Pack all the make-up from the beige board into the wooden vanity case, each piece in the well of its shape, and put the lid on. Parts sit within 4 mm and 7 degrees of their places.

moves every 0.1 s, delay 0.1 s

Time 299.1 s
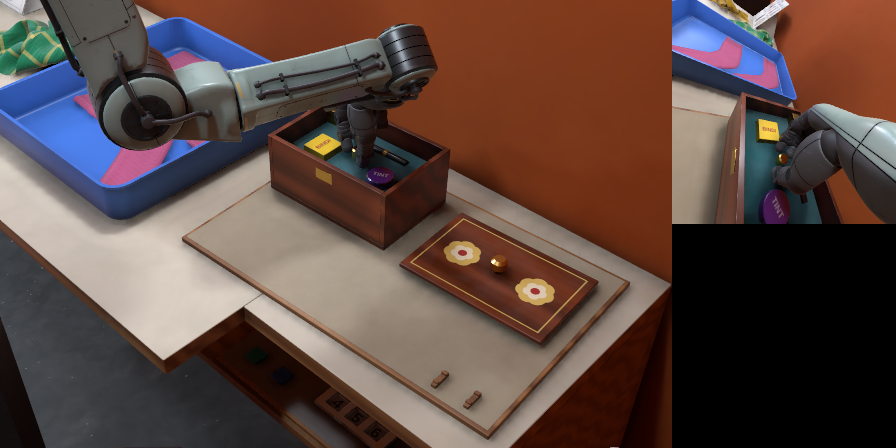C540 R507700536499600503473497596024t519535648i531578650m508579649r487548575e442638474

R507467492500500498500t500496500i500503500m500503500r500500503
R515465483500500497500
R524478474501499496500
R532495467501499494500
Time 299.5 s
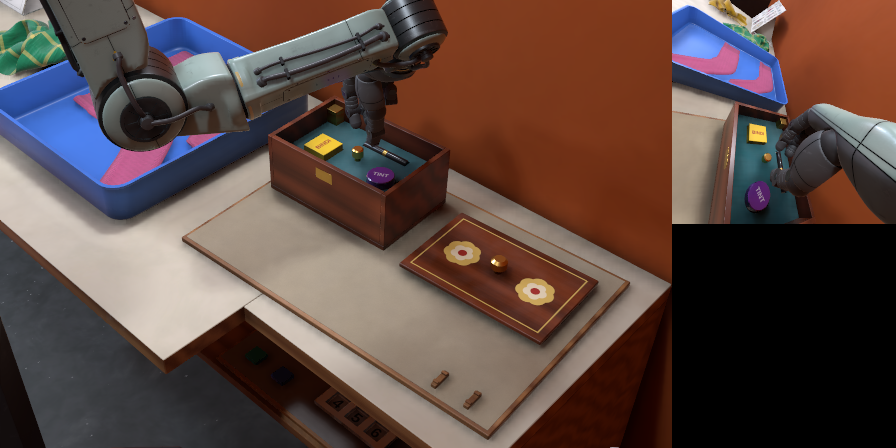C540 R512686531503600504472497596030t519532648i531581650m508581650r487548579e442638473

R535505463501499493500
R535507463501499493500
R534508464501499493500
R534508464501499493500
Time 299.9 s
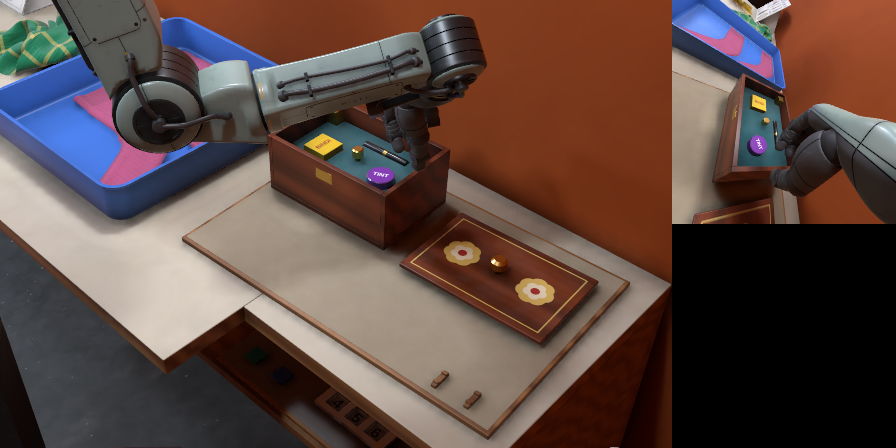C540 R530688513515599507470497595031t519531648i531581650m508581650r487548579e450637470

R534508464501499492500
R534508463501499492500
R534508464501500493500
R533510465500500493500
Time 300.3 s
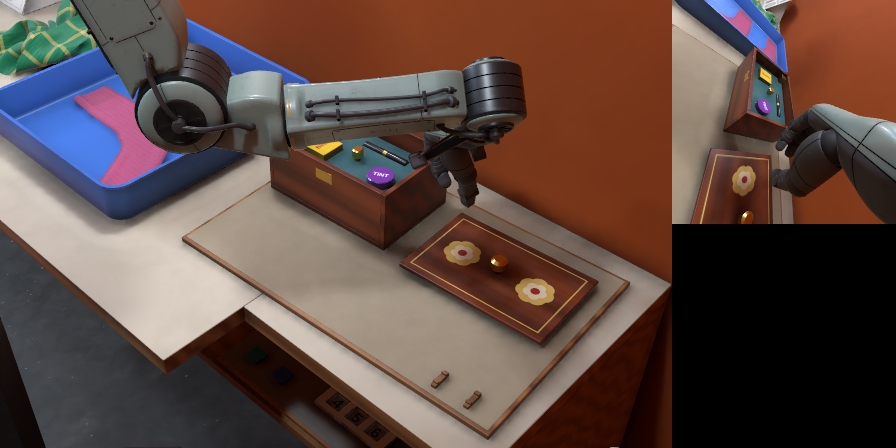C540 R544691498524597510469498595031t519531648i531581650m508581650r487548579e457635466

R528518470500499494500
R522526477500499495500
R513527486500500496500
R504523495
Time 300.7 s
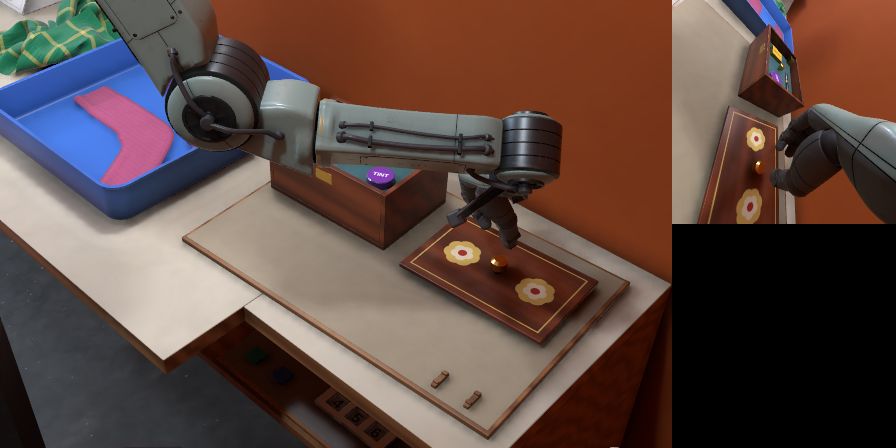C540 R556700486531594511468499595031t519531648i531581650m508581650r487548579e467630462

R500513500
hold
hold
hold
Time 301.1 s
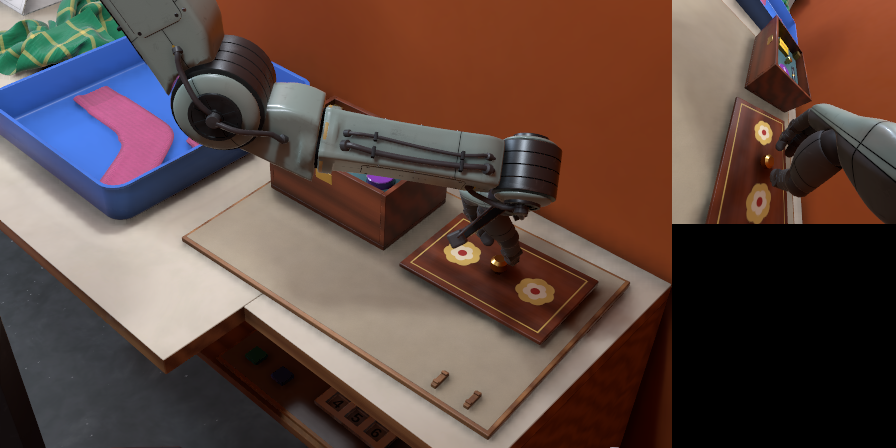C540 R556705486533594511468500595031t519531648i531581650m508581650r487548579e469629461

hold
R500509501
R499517502
R499518501
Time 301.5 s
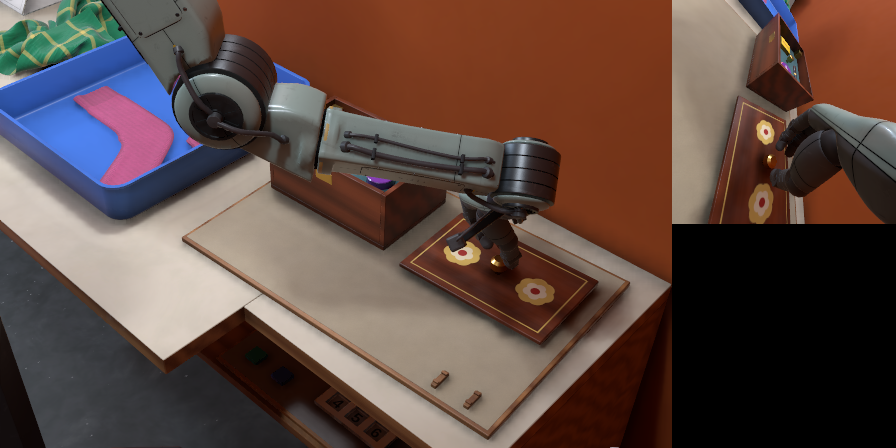C540 R556708486532594511468500595031t519531648i531581650m508581650r487548579e469629461

R500515500t500501500i500498500m500498500
R500509500t500505500i500495500m500495500
R500504500i500495500
Ri500495500m500495500
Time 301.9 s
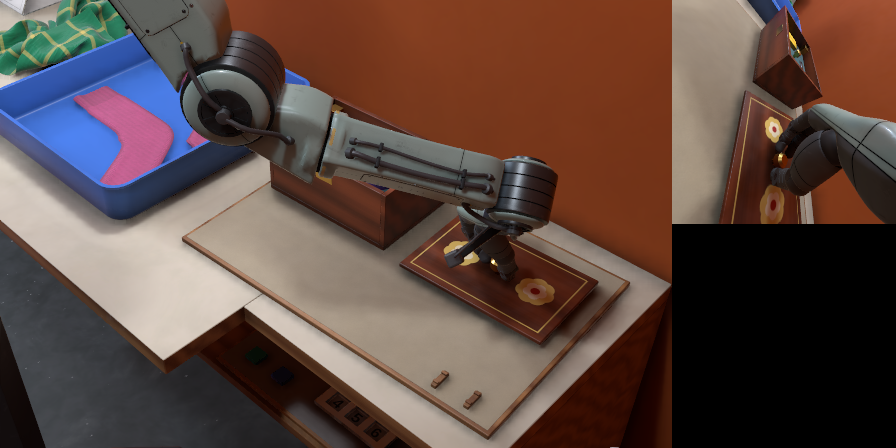C540 R556713486532594511468500595023t519535648i531577650m508577650r487548579e472628461

Rt500503500i500495500m500495500
Rt500503500i500495500m500495500
Rt500498500i500499500m500498500
Rt501509497i499495498m499496498r500500499
Rt502520494i498491497m499492496r500500497
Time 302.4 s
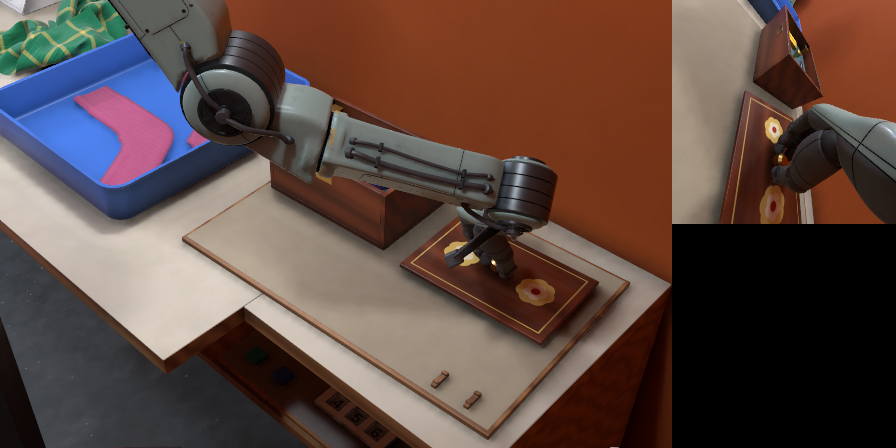C540 R556713486533594511468500595019t519535649i531573650m508573650r487548579e472628461

Rt503528490i498487495m499489494r500500496
Rt503526491
Rt502523493i498488496m500490496r500500497
R500498500t502517495i498491497m500493497r500500497
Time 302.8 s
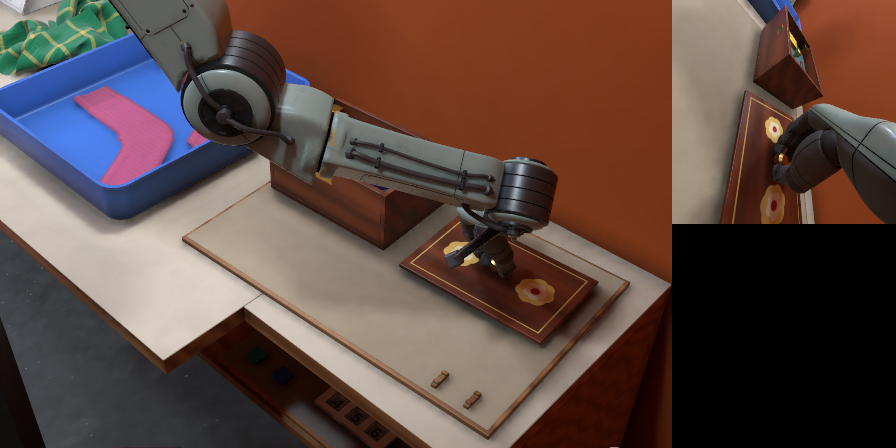C540 R556713486532594511468500595014t520538648i531572650m508572649r487548575e472628461

R500491500499500500500r500500497
R500482500t502519494i498490497m500492497r500501497
R500478500t502521493i498488496m500490496r500501497
R499481500t502524491i497487495m499489495r500501497
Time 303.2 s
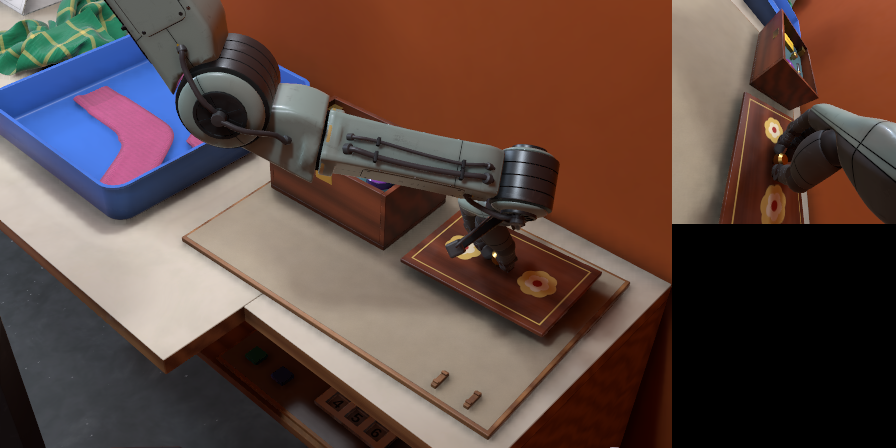C540 R556709486532594510468501595015t520539648i531572650m508572649r487549571e470629461

R499488500t502521493i497488496m499490496r500501497
Rt502523492i497487496m499489495r500501498
Rt502525491i497486495m500488495r500502499
R501499500
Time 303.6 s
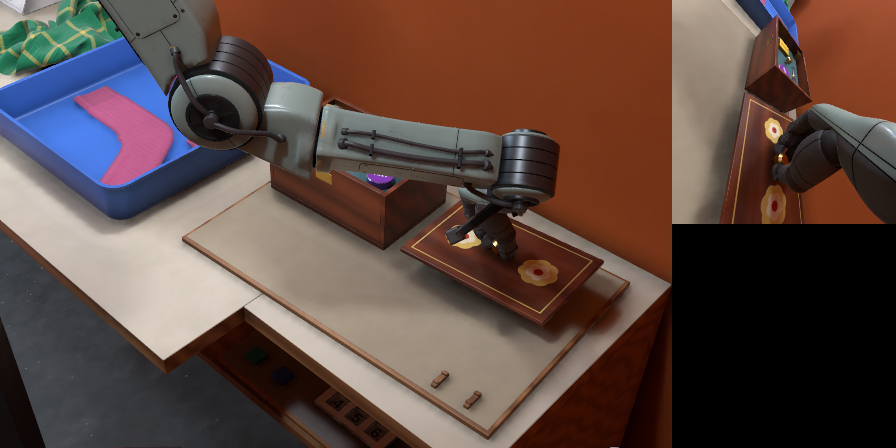C540 R556705486532594510468501595014t520539648i531572650m507572649r487551568e468630461

hold
hold
R499486501
R498471502
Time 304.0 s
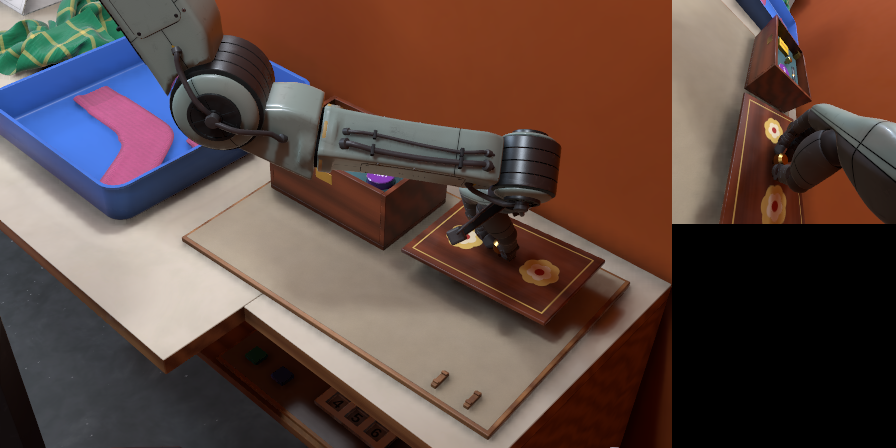C540 R556704486532594510468501595014t519539648i531572650m508572650r487552568e468630461

R494461506
R487457512
R480460520501500501500
R473469527
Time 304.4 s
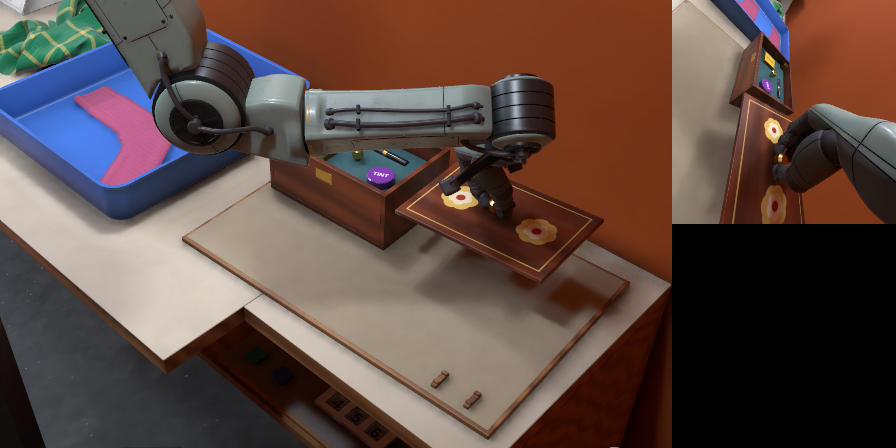C540 R550685491532594510468500595014t519539648i531572650m508572650r487552568e461633464

R469480532
R466488535500500502500
R464494536
R464497536501499501500
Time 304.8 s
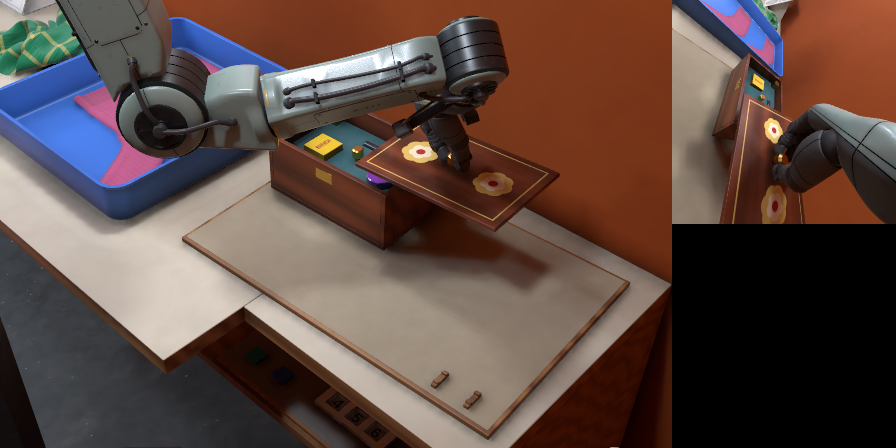C540 R536679507530595510469500595014t519539648i531572650m508572650r487552568e448637468

R464498536501499501500
R464498536501500502500
R465498535
R465499535
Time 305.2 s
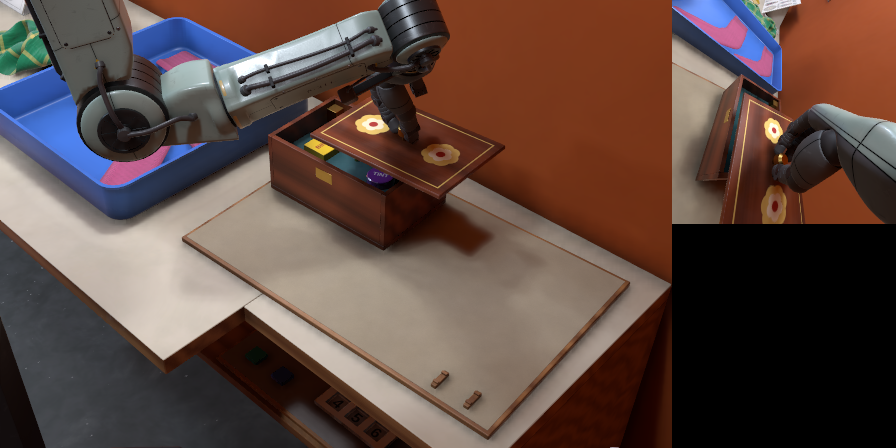C540 R522678521529595510468499595014t519539648i531572650m508572650r487552568e439639469

R467503533502499501500
R471508529502499502500
R482514518
R492518507
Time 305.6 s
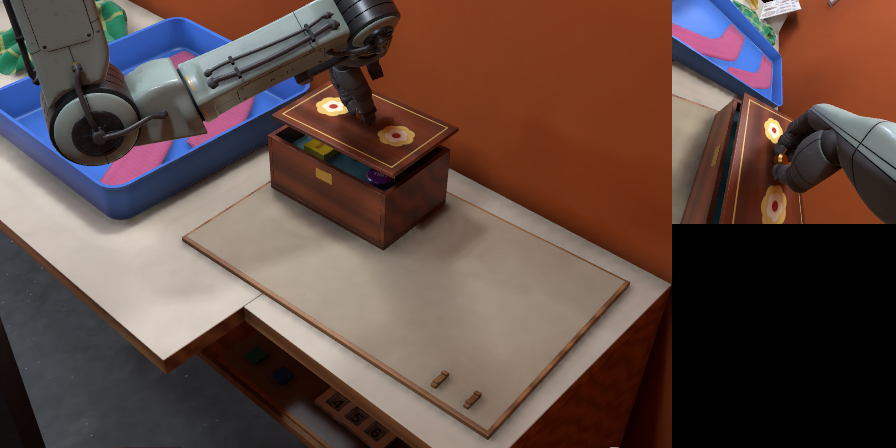C540 R507682535527596511468498595014t519539648i531572650m508572650r487552568e428640468

R499512501
hold
hold
hold
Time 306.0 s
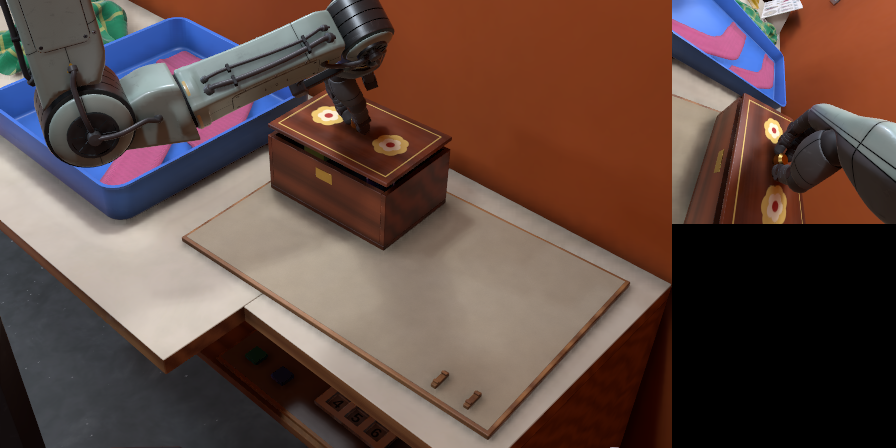C540 R507685535527596512468497595014t519539648i531572650m508572650r487552568e428640468

hold
R499501502
R499504503
R499508501
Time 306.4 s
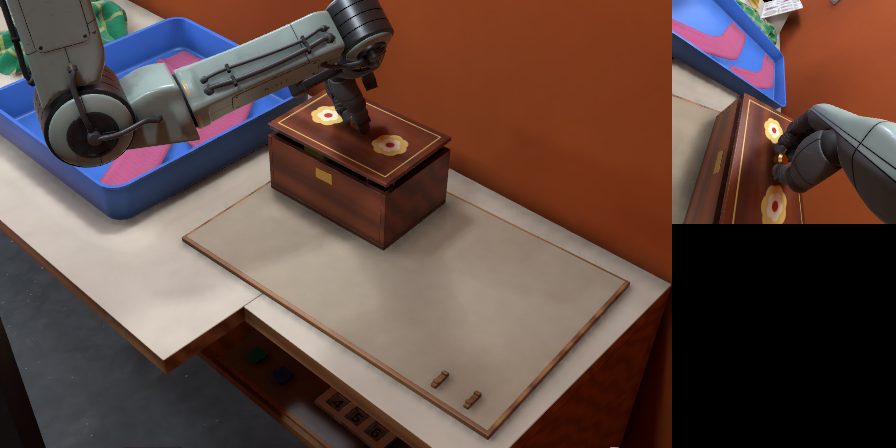C540 R507686536527596512468497595014t519539648i531572650m508572650r487552568e428640468

R499510500
R500506500t501525491
hold
hold
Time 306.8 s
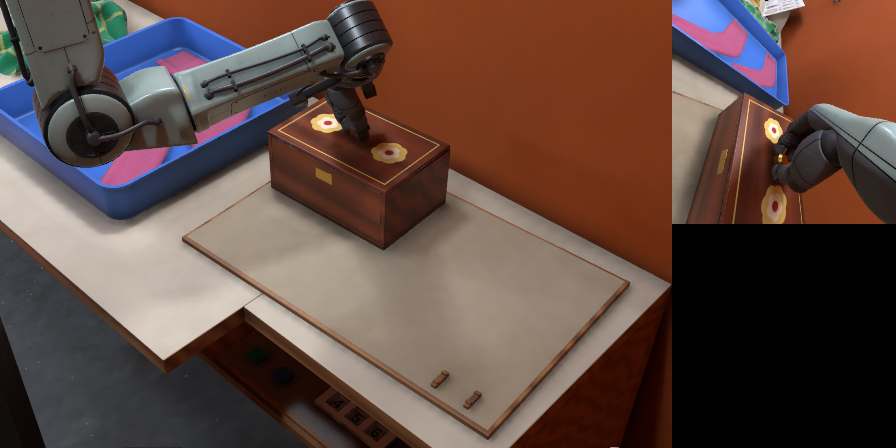C540 R507690536527596512468497595014t519539648i531572650m508572650r487552568e427640468

hold
R499500500499501499500t500513497i499493498m500494498
Rt501500500i500499500m500499500
R500500499500500500500t500499500i500501500m500501500
R500501499
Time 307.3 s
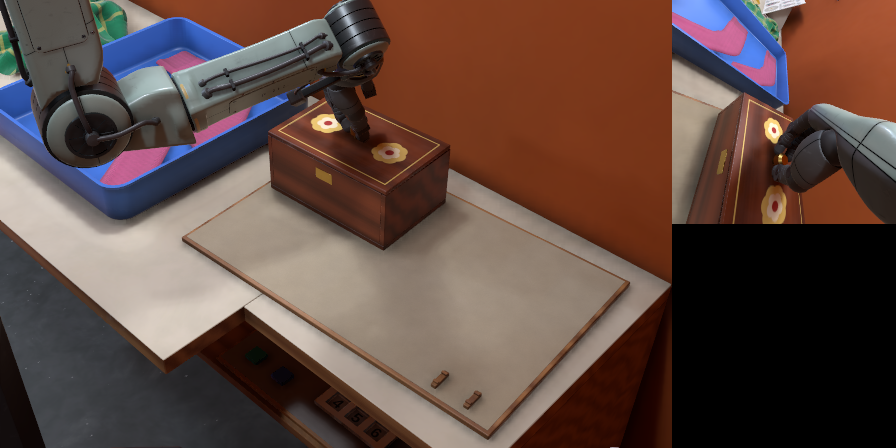C540 R507689536528595511468498595016t519538648i531573650m508572650r487552568e427640468

Ri499501500m500501500
Rt500500499i500501500m500501500
Rt500496500i500505500m500505500r500500501
Rt500494500i500507499m500508499r500498505
Rm500506500r500497508
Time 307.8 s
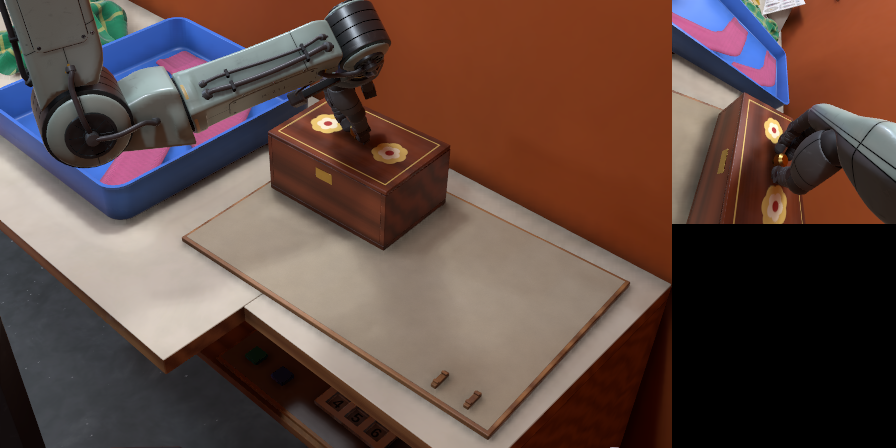C540 R507690536527595511468498595021t519535648i531576650m508575650r487552568e427640468

R500498500t500499500i500501500m500501500r500497508
R500489500t500498500i500503500m500502500r500499506
R499478499t500494500i500506500m500506500r500500504
R494471495t500491500i500509500m500509500
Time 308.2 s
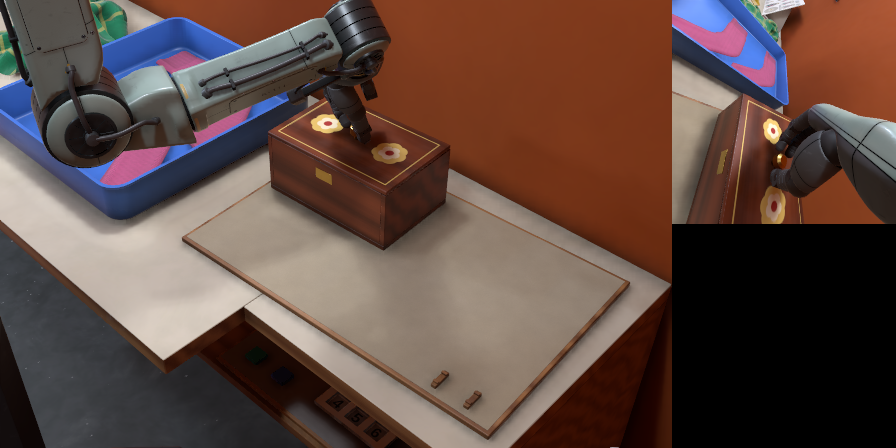C540 R507688536527595511468498595031t519531648i531581650m508581650r487548577e427640468

R486469488i500507500m500508500
R476475480
R470483475
R468488473
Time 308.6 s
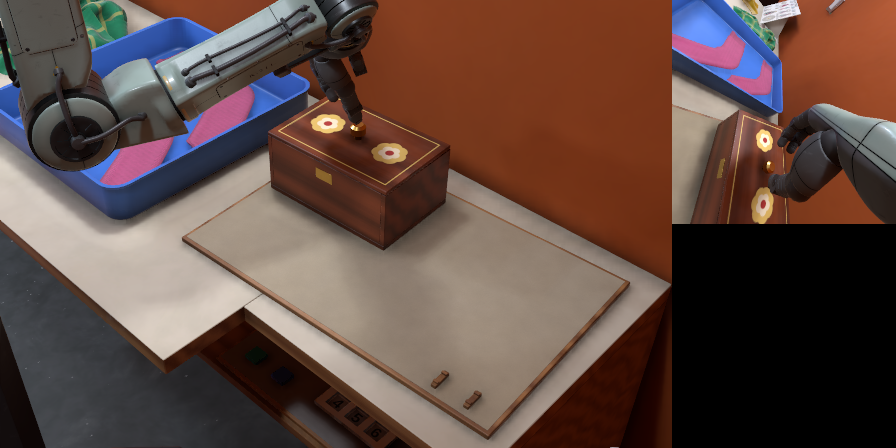C540 R501675531528595511468498595049t519523648i531590650m508591650r487549579e422640466

R469490475
R476492480
R484495486
R491498493
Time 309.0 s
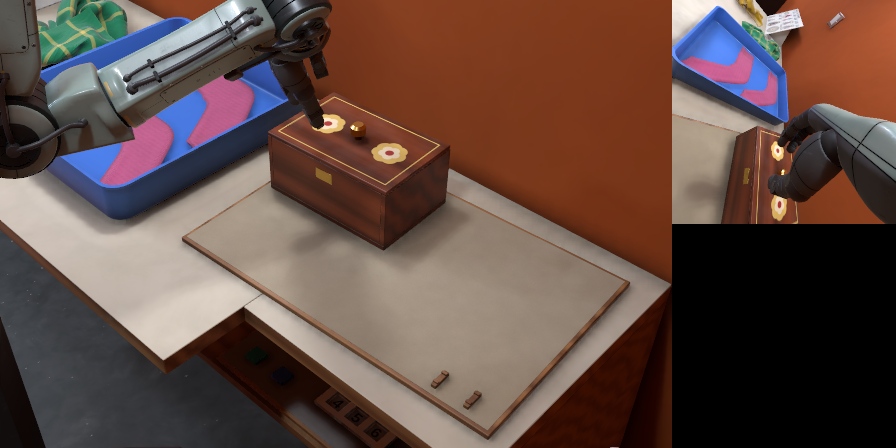C540 R487670519528595512468498595049t519522648i531590650m508591650r487549579e406639461

hold
hold
hold
hold
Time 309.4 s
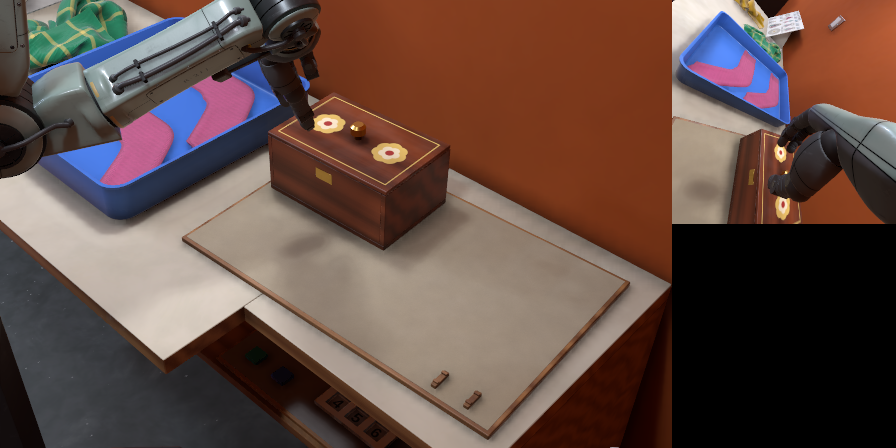C540 R486670518528595511468498595049t519522648i531590650m508591650r487549579e405638461

hold
hold
hold
hold
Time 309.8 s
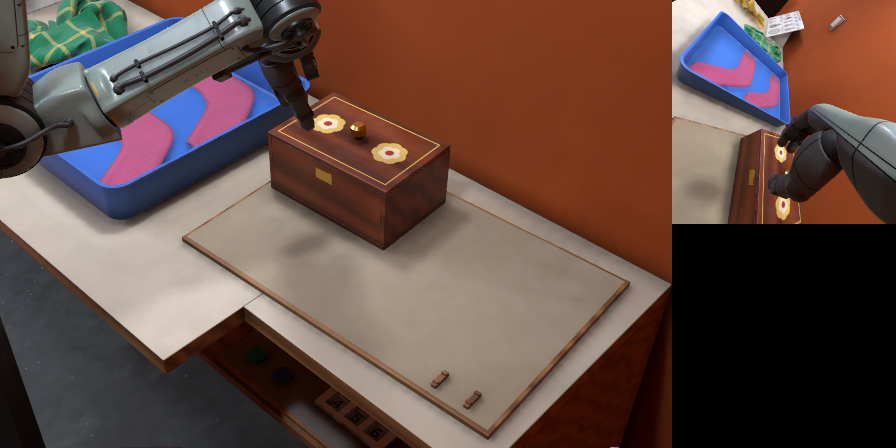C540 R486670518527595511468498595049t519522648i531590650m508591650r487549579e406638461

hold
hold
hold
hold
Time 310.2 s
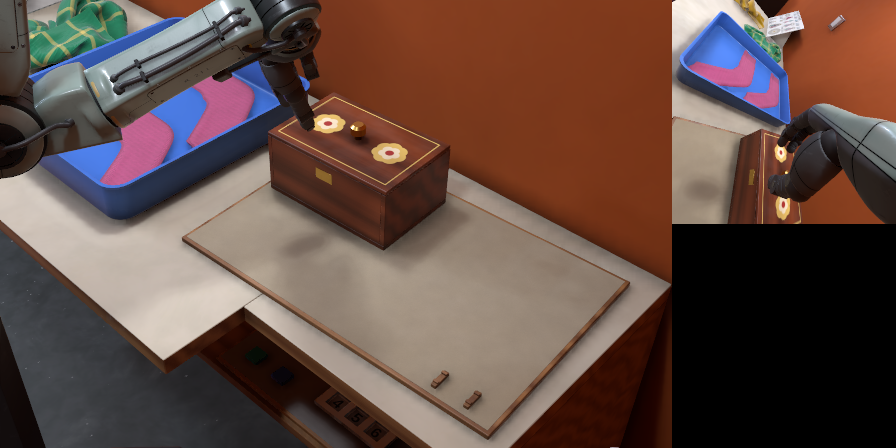C540 R486670518527596511468498595049t519522648i531590650m508591650r487549579e406638461

done
